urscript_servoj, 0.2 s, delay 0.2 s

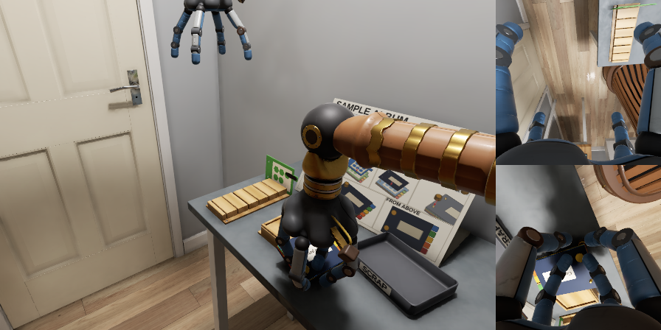R joints 25 61 -108 110 56 -84 -16, 472 48 57, 0 1 -100, -31 95 1, 31, tips 0 -27 179, 27 0 179, 0 23 177, -27 0 179. L joints 81 88 -82 101 89 -98 150, 589 582 392, -1 0 -100, 64 -77 0, 195, tips 0 110 179, 110 0 179, 0 -110 179, -110 0 179. Torso joints 452. Base. Camera 122 -224 496, 53 72 -45, 80 -60 0
servoj([0.4302, 1.0642, -1.8902, 1.9189, 0.9837, -1.4708, -0.2846]) # right
rq_move(215) # right
set_thumb([0.000, -0.027, 0.179]) # right
set_index([0.027, 0.000, 0.179]) # right
set_middle([0.000, 0.023, 0.177]) # right
set_ring([-0.027, 0.000, 0.179]) # right
servoj([1.4219, 1.5316, -1.4306, 1.7668, 1.5594, -1.7182, 2.6096]) # left
rq_move(0) # left
set_thumb([0.000, 0.110, 0.179]) # left
set_index([0.110, 0.000, 0.179]) # left
set_middle([0.000, -0.110, 0.179]) # left
set_ring([-0.110, 0.000, 0.179]) # left
set_torso([0.452])
set_base([0.000, 0.000, 0.0000])

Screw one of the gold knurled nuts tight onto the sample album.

servoj([0.4296, 1.0659, -1.8922, 1.9231, 0.9847, -1.4822, -0.2776]) # right
rq_move(201) # right
set_thumb([0.000, -0.028, 0.179]) # right
set_middle([-0.002, 0.033, 0.182]) # right
set_ring([-0.027, 0.000, 0.178]) # right
set_base([0.000, 0.000, -0.0001])
